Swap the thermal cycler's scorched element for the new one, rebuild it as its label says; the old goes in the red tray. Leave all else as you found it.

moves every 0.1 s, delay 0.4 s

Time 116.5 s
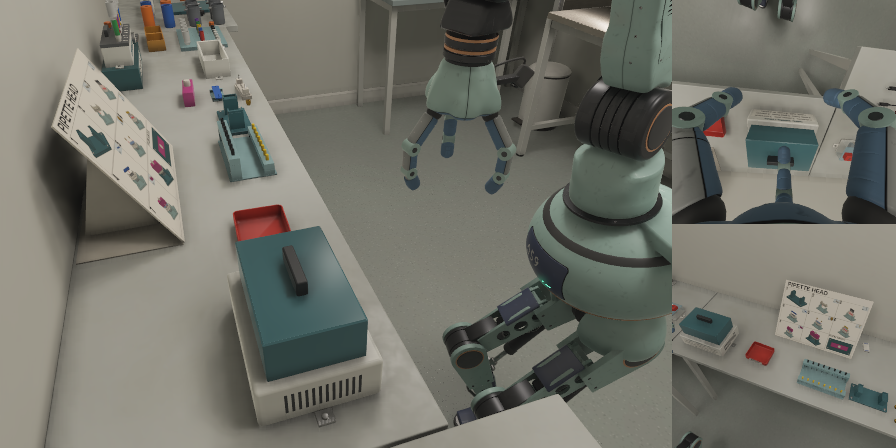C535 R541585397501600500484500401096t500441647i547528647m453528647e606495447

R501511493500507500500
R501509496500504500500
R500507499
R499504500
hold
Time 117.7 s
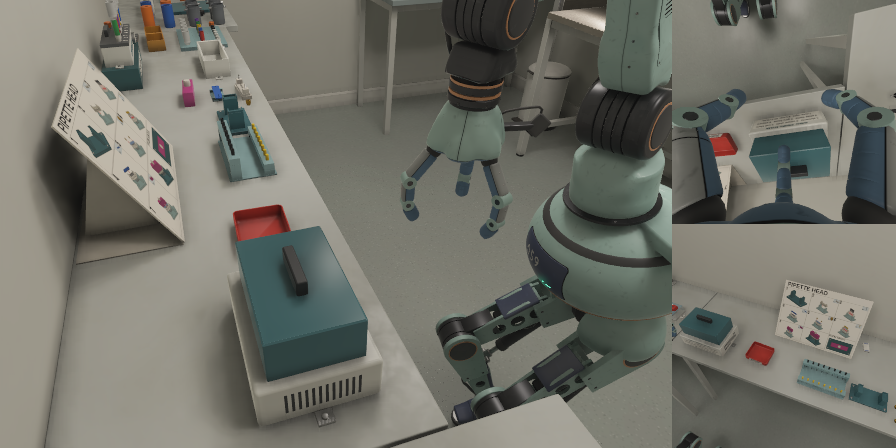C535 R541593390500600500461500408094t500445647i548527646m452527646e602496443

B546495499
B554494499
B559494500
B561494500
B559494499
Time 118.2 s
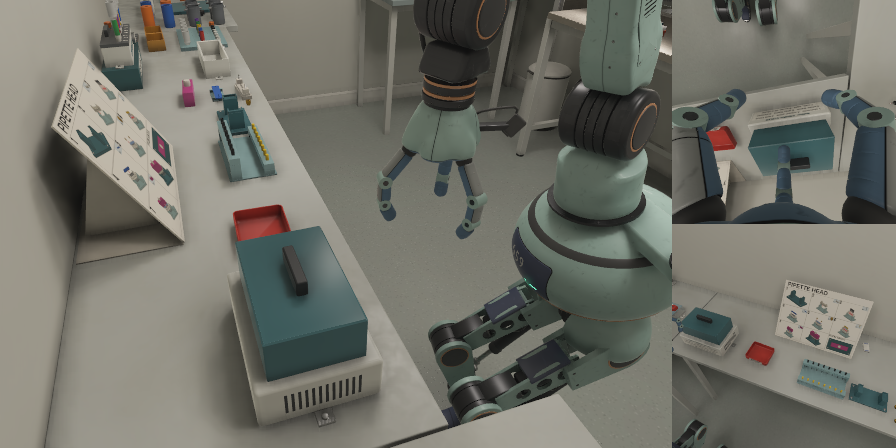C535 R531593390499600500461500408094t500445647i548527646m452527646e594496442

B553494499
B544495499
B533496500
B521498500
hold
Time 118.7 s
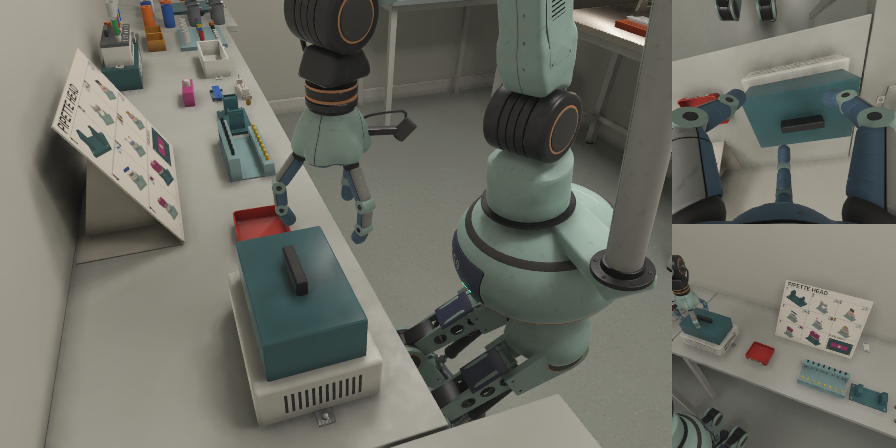C535 R495593388500600500461500408094t500445647i548527646m452527646e556496440

hold
hold
hold
hold
hold
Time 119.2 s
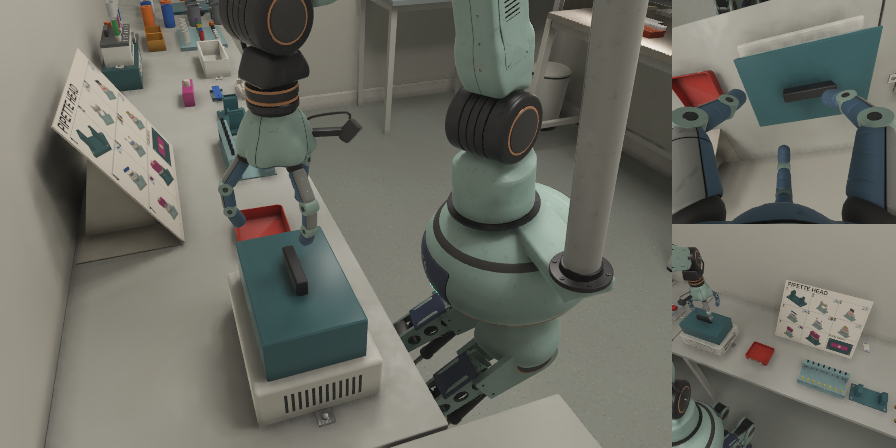C535 R485593387500600500461500408094t500445647i548527646m452527646e546496439

hold
R501500497500507500500t500508500i494496500m506496500
R501501494500517500500t500512500i489494500m511494500
R502502489500528500500t500511500i489494500m511494500
R503503486499536500500t500512500i490494500m510494500
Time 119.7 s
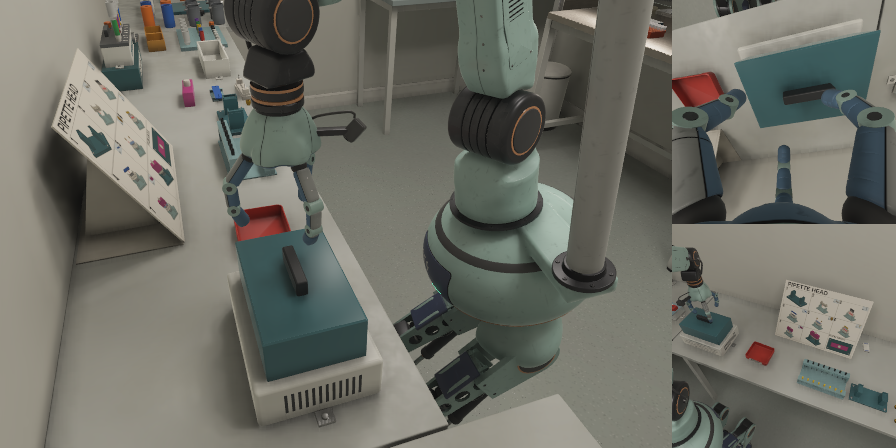C535 R486593387500600500461500408094t500445647i548527646m452527646e546496439

R504506485499540500500t500512500i490494500m510494500
R504508485499539500500t500505500i496498500m504498500
R503512488500529500500t500513496i483491495m517491495
R501515493500517500500t500504500i496498500m504498500
R500510498499508500500t500505499i495497499m505497499
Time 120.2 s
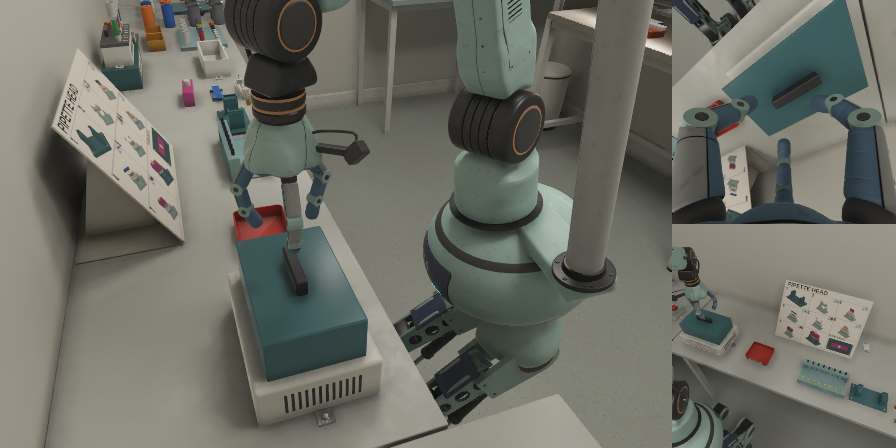C535 R487595381500600500419500442061t500463647i533519647m466519647e544497437

R500504500t500519493i479487490m521487490
Rt500499501i502501501m498501501
hold
hold
hold
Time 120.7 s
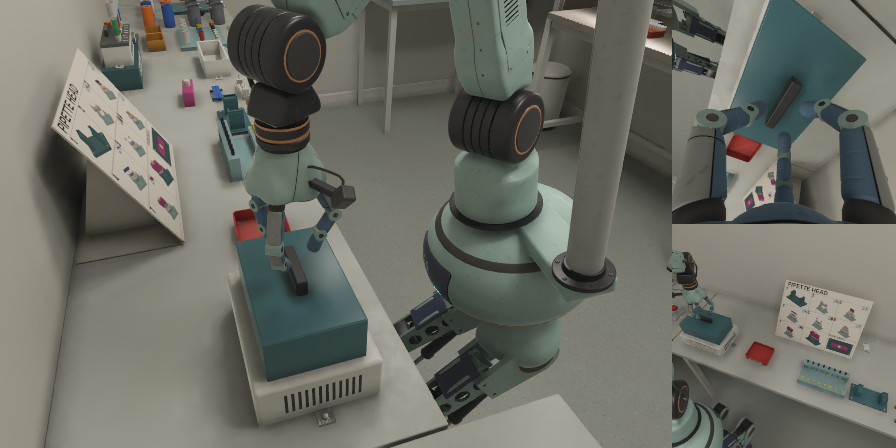C535 R487600378500600500405500469030t500476644i519511643m481511643e542498434

hold
Rt500499500
hold
R500505500
R500511499
R500515499
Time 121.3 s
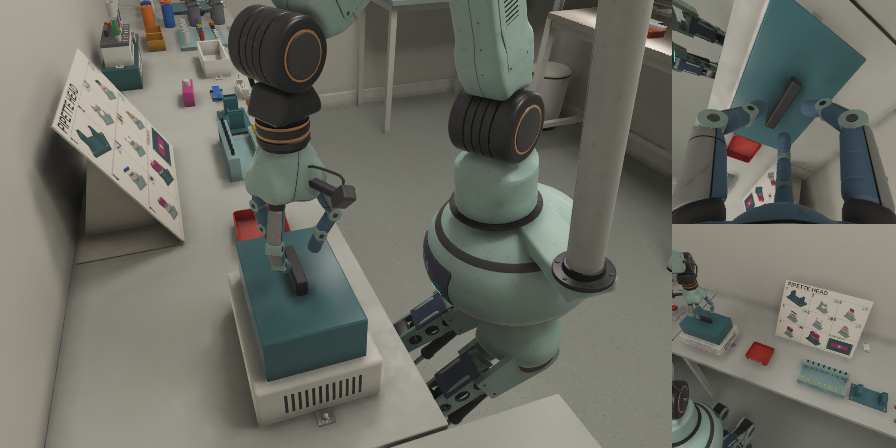C535 R488600378500600500405500469045t500469647i526515646m474515646e542498434

R500516500
R500513500
R500509500
hold
hold
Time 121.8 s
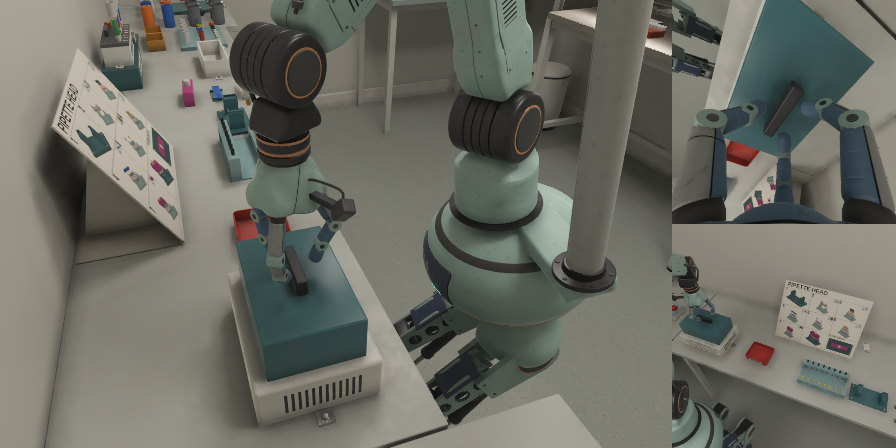C535 R488606378500600500405500469046t500469647i526515646m474515646e540499432

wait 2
Rt500506500i496497500m504497500
Rt500512500i490494500m510494500
Rt500512500i490494500
Rt500513500i490494500m510494500
Rt500506500i501500500m509495500
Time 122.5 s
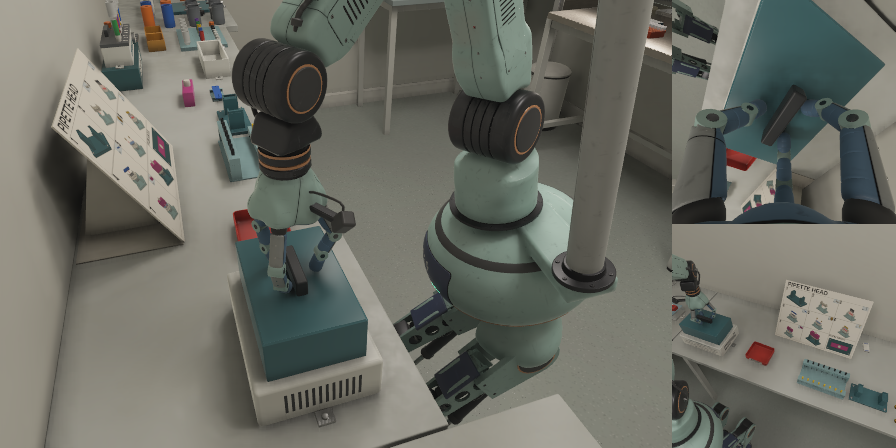C535 R488608378500600500405500469046t500469647i526515646m474515646e539499431

Rt500500499m505497499
R500501500t500502499i500499499
Rt500518491i479487489m518487488
Rt500532481i464479473m534479472
Rt500540470i459475460m540474457
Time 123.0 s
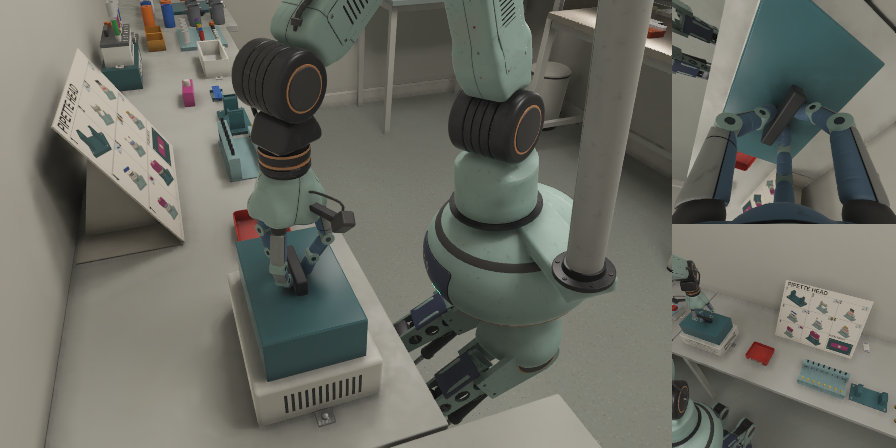C535 R488608378500600500405500469023t500482648i518511647m484511648e539499431

Ri471475469m531474465
Rt500539470i472475470m529474466
Rt500538471i473474470m529473466
hold
Rm528473466
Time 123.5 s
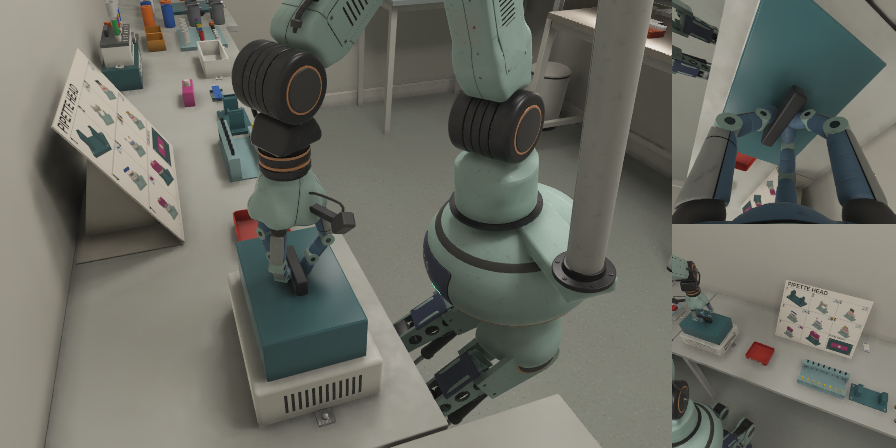C535 R488608378500600500405500469009t500484646i506509642m495509643e539499431

Ri474473471m528472467
hold
hold
R501498500t500539470i475473471m527472467
hold
Ri476472472m526471468
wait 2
R501494500t500539469i477472473m525471469
R501489500
R501486500i478472474
R500488500m524470470
R499488500501500500500
R500489500t499540468i479471475m523470470
hold
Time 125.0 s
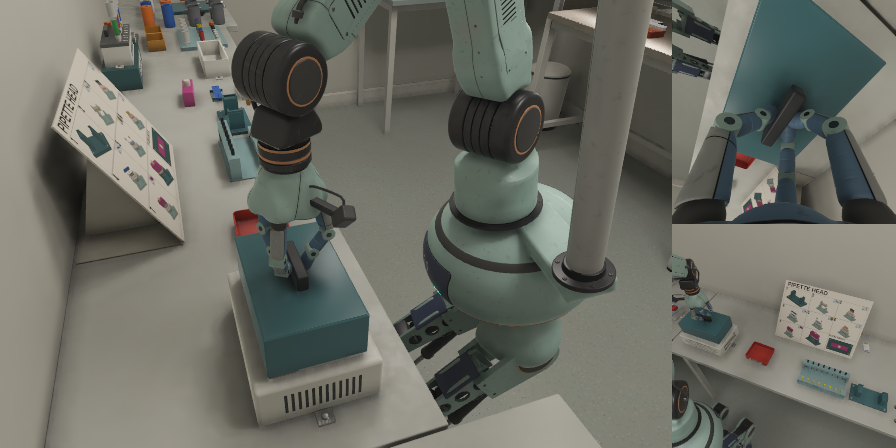C535 R488605378500600500405500469009t500484646i506509643m495509643e540498432

R500498500t499540468i480471476m523470471
hold
Rt499540468i481471477m522469472
hold
Rt499540467i482470477m521469472
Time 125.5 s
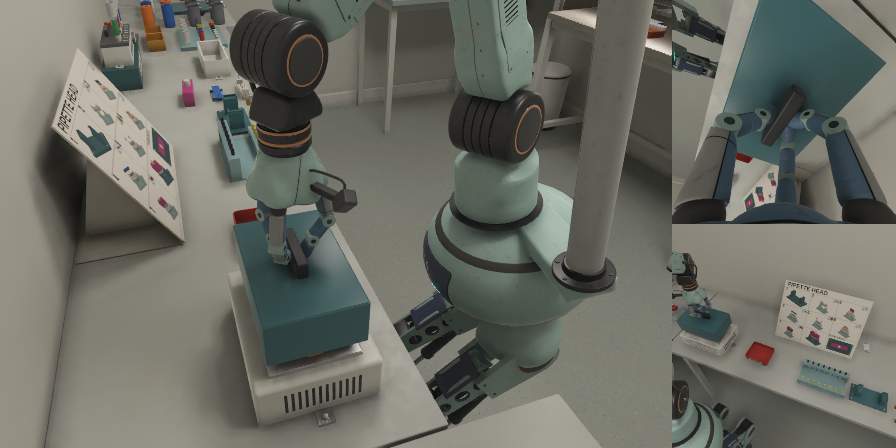C535 R488601378500600500405500469009t500484647i506509643m495509643e541498433

R500499500
hold
R500498500t499541467i483470478m520469473
R500491500
R500484500
R500480500
R499478500
R493478495
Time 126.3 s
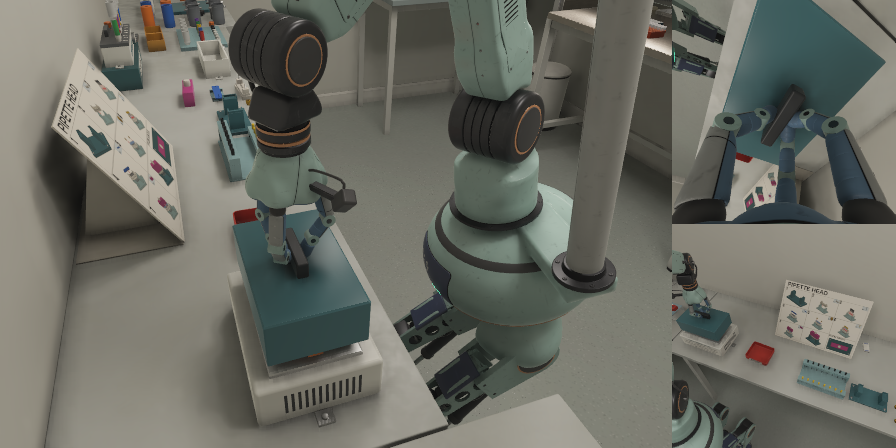C535 R488599378500600500405500469008t500483647i506508643m495508643e542498434

R484480489
R471487481500501500500t499542466
R460495474
R455501470
R454504470
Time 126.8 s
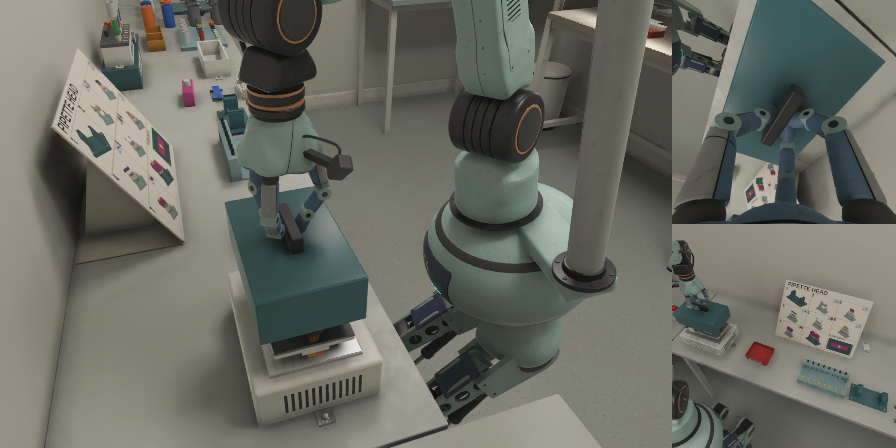C535 R484588375500600500405500468008t500483647i506508643m495508643e542498434

R456510471
R460518473t499542466i484470479
R468531479
R475543484t499542465
R482550488499501501500
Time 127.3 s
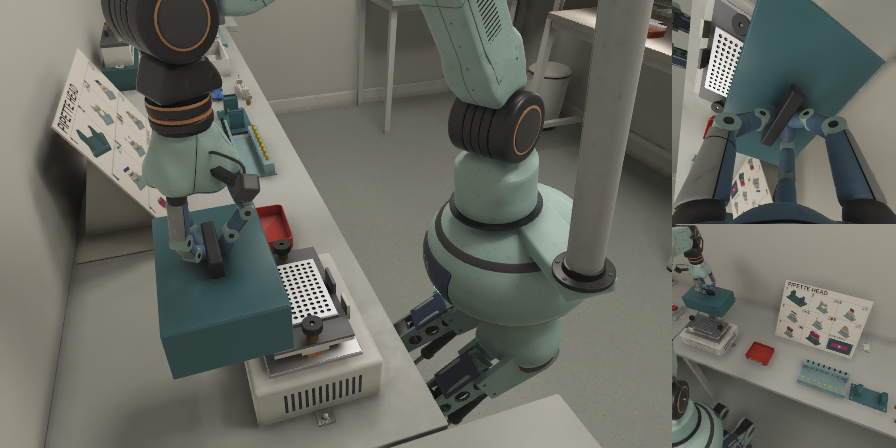C535 R461589360501600501405501469008t500483647i506508643m495508643e524510417

R486551491
R490547494
R494540496
R498529498
R500517499
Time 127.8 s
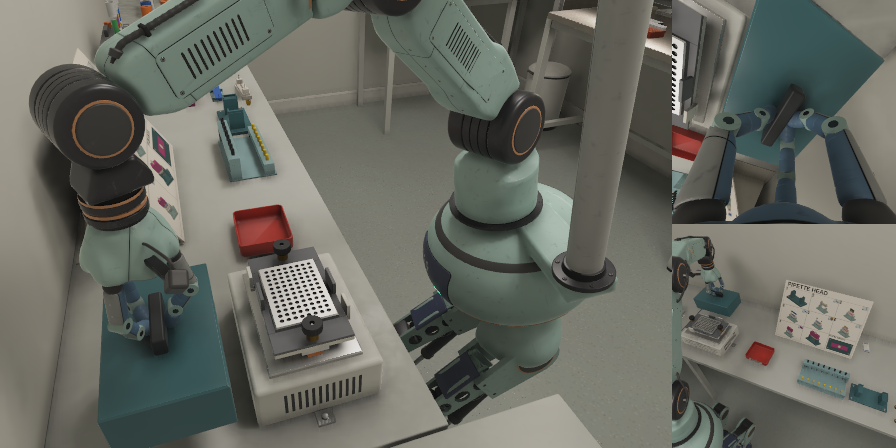C535 R448612351500600500405500470008t500483646i506508643m496508643e511525406

R500506500
Rt499542465i485471480m520470474
Rt499542465
Rt499542465
R500500500t499535476i486478485m518477480
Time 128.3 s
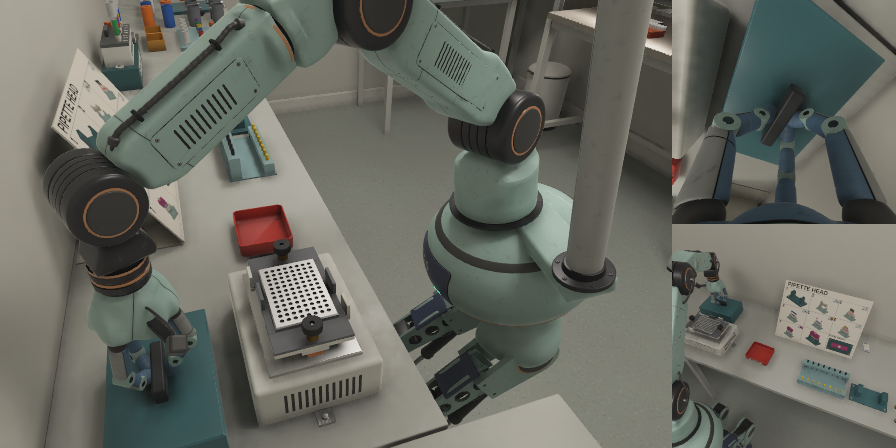C535 R446626350500600500405500470008t500483646i506508643m495508643e507530403

Rt500513494i495493496m507492495
Rt500499500i501500500m499500500
Rt500497500i502501500m497501500
Rt500495500i504502500m496502500
Rt500488500i515506502m483506502
Rt500489500i517506503m480506502
Rt500495500i512504503m486504502
Rt500501500i505501501m494501501
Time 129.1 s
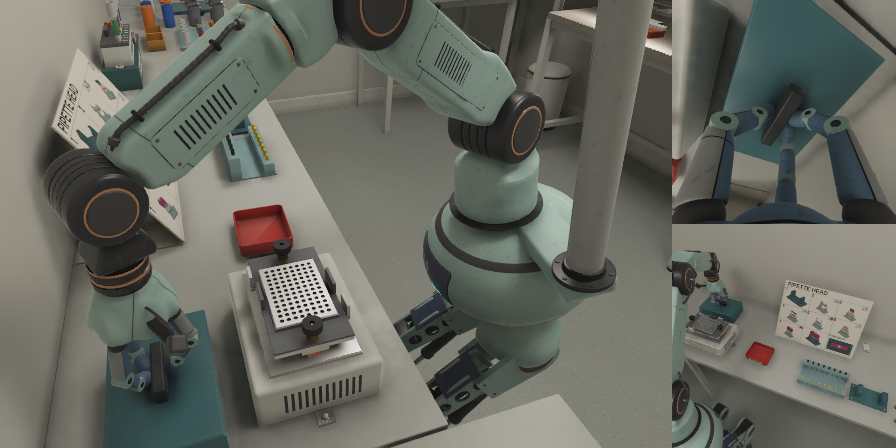C535 R446626350500600500405500470015t500479647i509510643m493510644e507530403

hold
Ri501500500
hold
hold
hold
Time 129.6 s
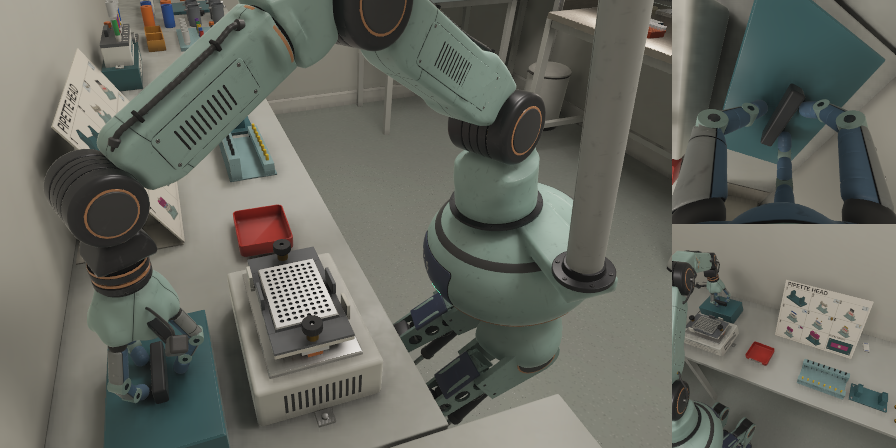C535 R446626350500600500405500470042t500471647i524515646m475515646e507530403

hold
R500501500
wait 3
R500492500t500503499i498498499m502498499
R501483501t500510496i490494496m510494496
R503477503500505500500t500504499i496498499m504498499
R506476507500511500500t500508497i490494496m510494496
R511478515500523500500t500495502i505502502m496502502
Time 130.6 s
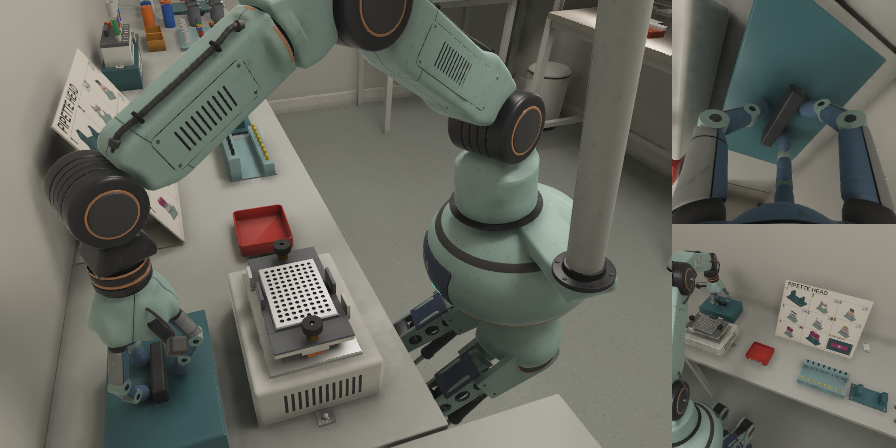C535 R446626350500600500405500470042t500471647i525515646m475515646e507530403

R516482522500534500500
R519486525500539500500i507504503m493504503
R519489526500540499500
R519491526500541499500
R519491525500541500500
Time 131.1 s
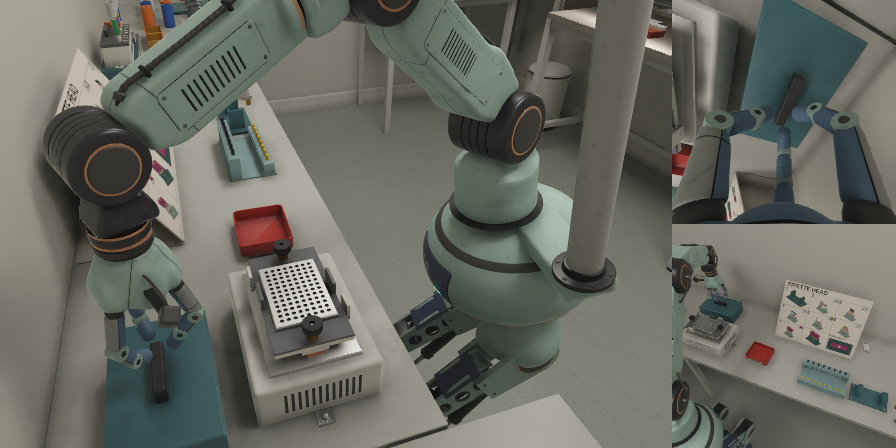C535 R449615354499600500401499488024t500479644i517510643m483510644e511523408

R520491525500540500500
R519492525500540500500
R519494526500541499500
R519495526500540499500
R519496525500540500500
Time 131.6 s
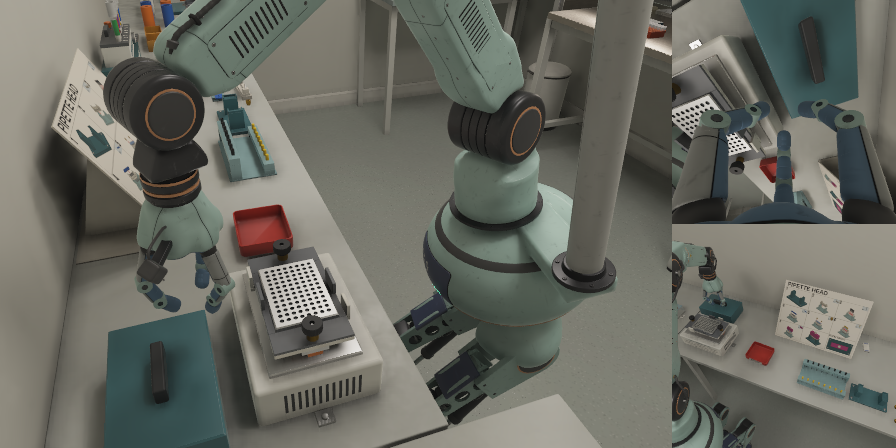C535 R460608369499600500424500565038t500473646i523513646m477514646e523509421

R519496525500541500500
R519497526500541500500
R519498525500540499500
R519501524500539499500
R518504523500537500500
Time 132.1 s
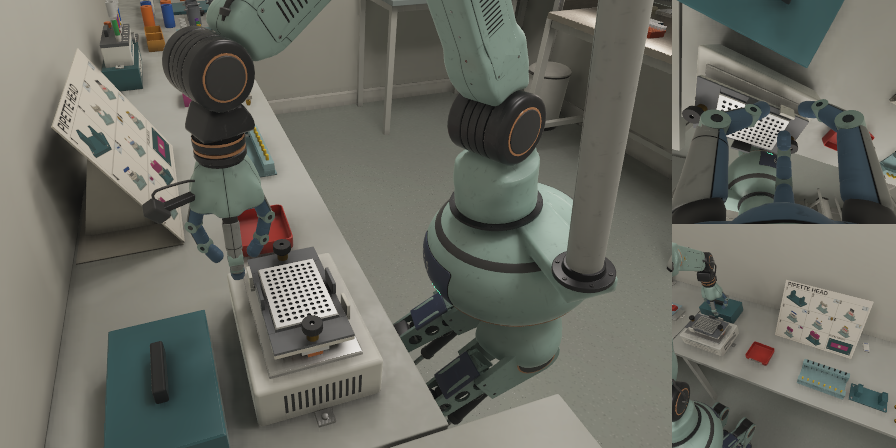C535 R471605383499600500491500600038t500473646i523513646m477514646e534501431

R512509516500526500500
R507512509501515500500
R503509504501507499500
R501503501
R500501500500500500500
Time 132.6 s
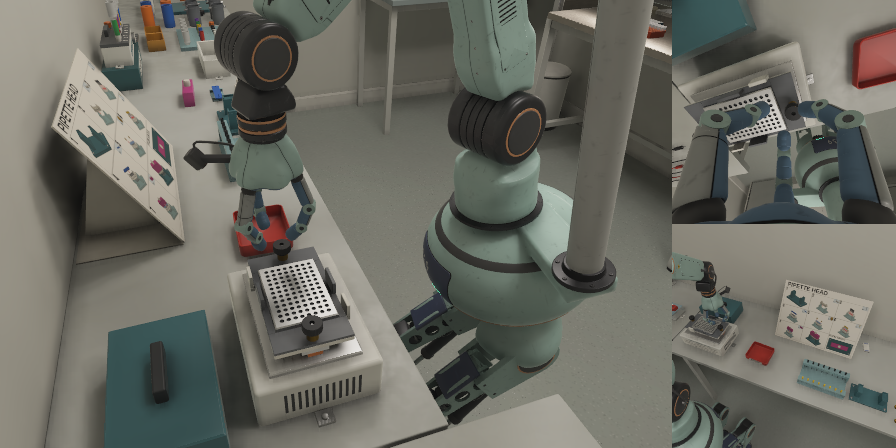C535 R480606395499600499555501584038t500473646i523513646m477514646e542497437

hold
hold
hold
R500507499
R500513499
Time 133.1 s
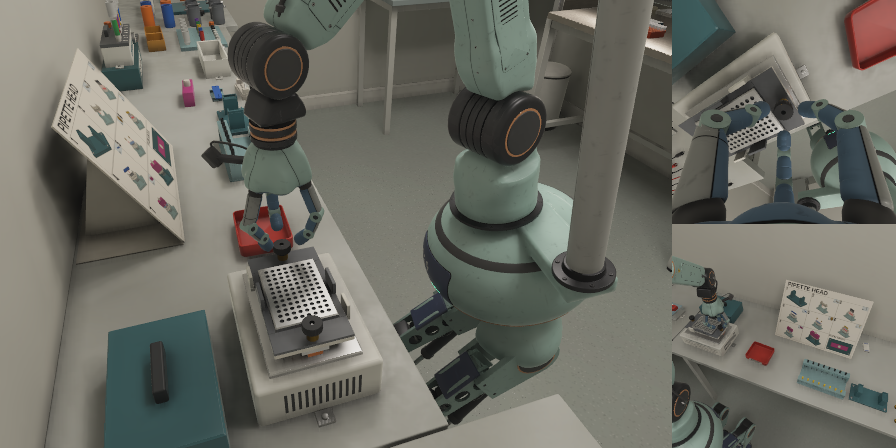C535 R482609397500600500566500575038t500473646i523513646m477514646e542497438

R499513499
R499510500
R500505500
hold
hold
R500500500500499500500t500511500i490495500m510494500
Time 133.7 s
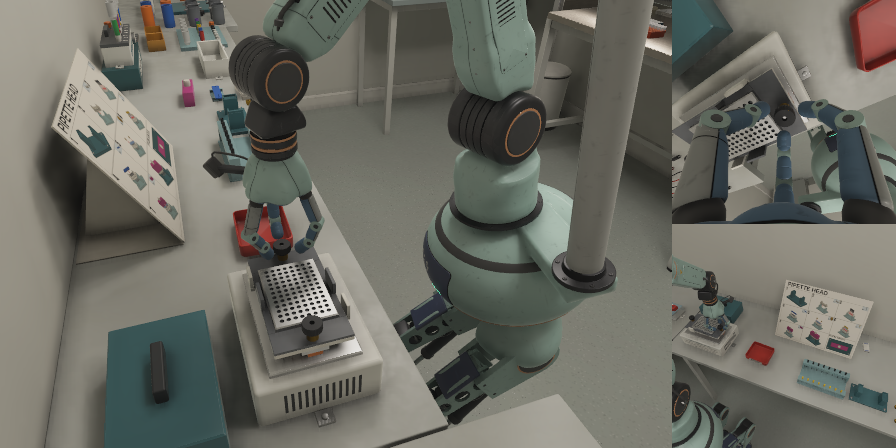C535 R482614397500600500566500575038t500473646i523513646m477514646e539498436

Rt500504499i495497499m505497499
R500500500500499500500t500503500i497498500m503498500
R500500500500499500500t500503500i499499500m502499500
R500500500500499500500t500508498i491495497m509495497
R500500500500499500500t500513494i483490491m517491491
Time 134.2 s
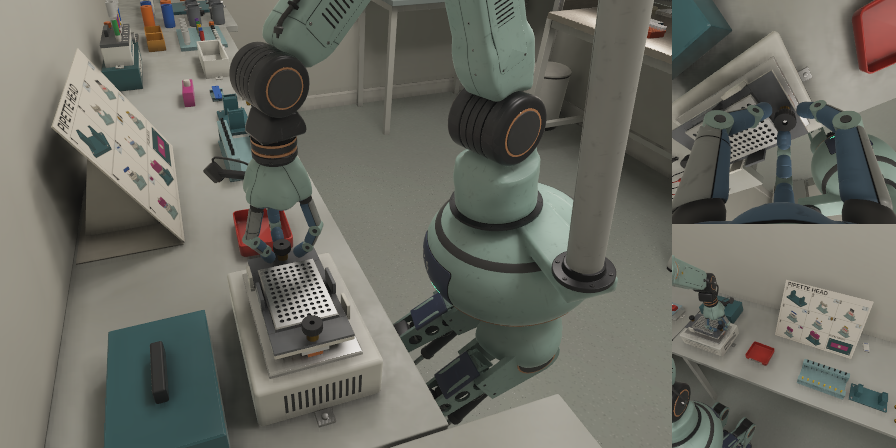C535 R482615397500600500565500576026t500480646i518511647m482510647e539498436

R500500500500499500500t500510495i485491492m514492492
R500500500500498500500
R500499500500493500500i485492492
R500499500500488500500t500510496m514493493
R500500500500485500500t500510495
